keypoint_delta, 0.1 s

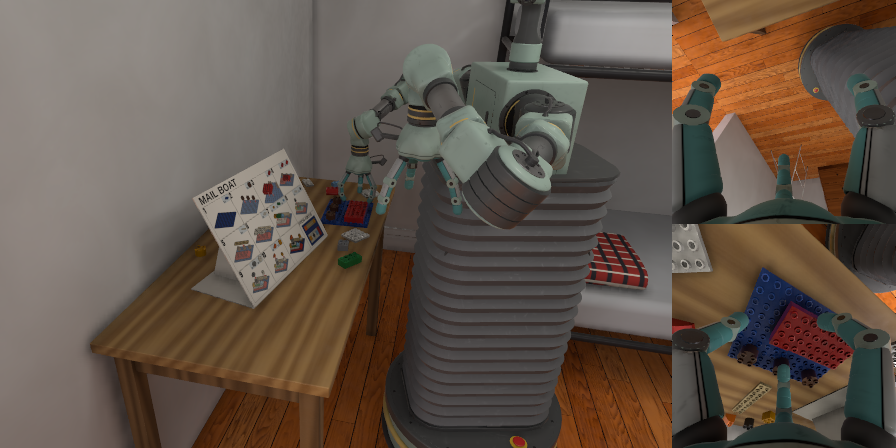R 88 658 1550, 0 100 -1, -18 -1 -98, 86, tips 0 -53 147, 43 25 147, -44 25 147. L 161 371 861, 0 100 0, -2 0 100, 142, tips 0 82 147, 71 -41 147, -71 -41 147. Base. Camera 714, 1 44 90, 100 -2 0

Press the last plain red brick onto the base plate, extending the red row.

R499500496500498496503501512t500505500i496498500m504499500 L501500500499500500499500500 B500500500
